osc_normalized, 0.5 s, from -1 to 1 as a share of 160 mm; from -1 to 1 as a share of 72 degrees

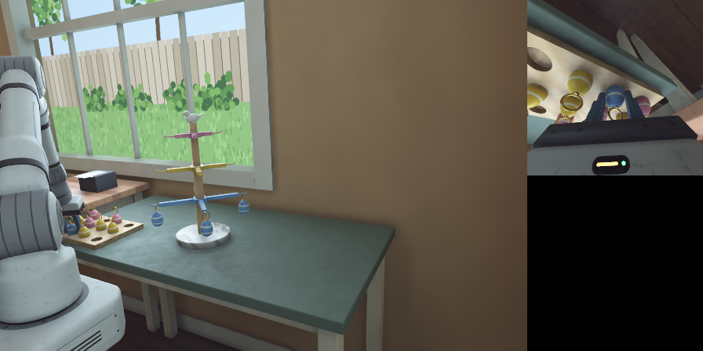R 444 482 37, 27 19 -94, -56 83 0, 35. Camera -278 -691 487, 84 48 -24, 48 -88 -5

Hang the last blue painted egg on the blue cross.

[0.036, -0.022, 0.197, 0.001, 0.007, -0.042, 0.48]
